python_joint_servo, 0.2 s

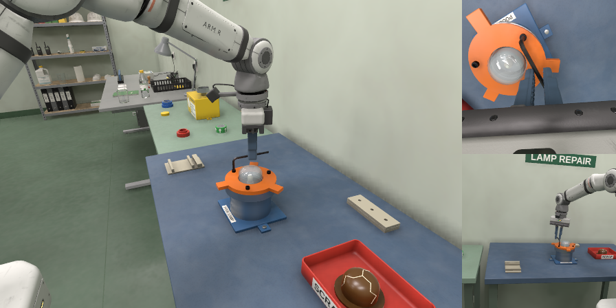R joints -21 37 78 2 64 44, 642 237 137, 1 4 -100, 40 92 4, 11. Torso joints 434. Camera 385 -311 419, 31 85 -42, 93 -36 -4
arm.servo_j([-0.372, 0.640, 1.364, 0.038, 1.109, 0.767])
arm.gripper.move(0.011)
torso.move(0.434)

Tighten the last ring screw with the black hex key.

arm.servo_j([-0.374, 0.647, 1.352, 0.036, 1.121, 0.700])
arm.gripper.move(0.000)
